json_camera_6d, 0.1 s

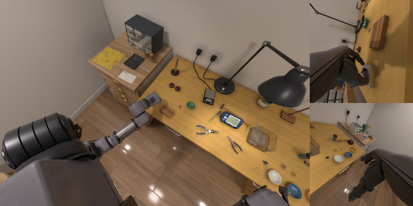R 481 403 458, 12 37 92, 95 23 -22, 96, tips 15 -12 123, 26 105 124, 5 106 125, -16 106 122, -40 102 103. L -6 -26 853, -6 -20 98, -95 32 1, 24, tips 15 -20 125, 23 -73 126, 5 -43 74, -11 -40 66, -27 -38 59. Base. Camera 1547, 0 -43 -90
{"right": {"position": [0.481, 0.403, 0.458], "rotation": [0.288, -0.902, 0.320, 0.950, 0.226, -0.217], "gripper": 0.096, "thumb": [0.015, -0.012, 0.123], "index": [0.026, 0.105, 0.124], "middle": [0.005, 0.106, 0.125], "ring": [-0.016, 0.106, 0.122], "little": [-0.040, 0.102, 0.103]}, "left": {"position": [-0.006, -0.026, 0.853], "rotation": [0.311, 0.928, 0.206, -0.949, 0.316, 0.010], "gripper": 0.024, "thumb": [0.015, -0.020, 0.125], "index": [0.023, -0.073, 0.126], "middle": [0.005, -0.043, 0.074], "ring": [-0.011, -0.040, 0.066], "little": [-0.027, -0.038, 0.059]}, "base": [0.000, 0.000, 0.000]}

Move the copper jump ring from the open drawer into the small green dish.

{"right": {"position": [0.481, 0.403, 0.458], "rotation": [0.288, -0.902, 0.320, 0.950, 0.226, -0.217], "gripper": 0.096, "thumb": [0.015, -0.012, 0.123], "index": [0.026, 0.105, 0.124], "middle": [0.005, 0.106, 0.125], "ring": [-0.016, 0.106, 0.122], "little": [-0.040, 0.102, 0.103]}, "left": {"position": [-0.005, -0.029, 0.839], "rotation": [0.311, 0.928, 0.206, -0.949, 0.316, 0.010], "gripper": 0.024, "thumb": [0.016, -0.019, 0.125], "index": [0.023, -0.073, 0.126], "middle": [0.005, -0.043, 0.074], "ring": [-0.011, -0.040, 0.066], "little": [-0.027, -0.038, 0.059]}, "base": [0.000, 0.000, 0.000]}
